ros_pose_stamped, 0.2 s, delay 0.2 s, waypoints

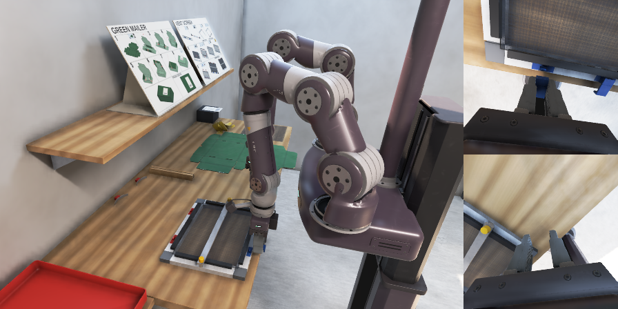R 295 -199 78, 1 0 -100, -64 -77 -1, 32. L 240 79 44, -1 0 -100, 1 -100 0, 20. Base. Camera 171 786 681, 20 -88 -44, -97 -24 4
right_pose: {position: {x: 0.2951, y: -0.1995, z: 0.0781}, orientation: {x: -0.940, y: 0.342, z: -0.006, w: 0.002}}
right_gripper: {position: 0.0318}
left_pose: {position: {x: 0.2404, y: 0.0794, z: 0.0440}, orientation: {x: -1.000, y: -0.003, z: 0.004, w: 0.002}}
left_gripper: {position: 0.0198}
base: {forward: 0.0000, left: 0.0000, turn_left: 0.000}

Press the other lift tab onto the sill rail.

left_pose: {position: {x: 0.2564, y: 0.0813, z: 0.0380}, orientation: {x: -1.000, y: -0.004, z: 0.004, w: 0.002}}
left_gripper: {position: 0.0000}
base: {forward: 0.0000, left: -0.0002, turn_left: 0.000}
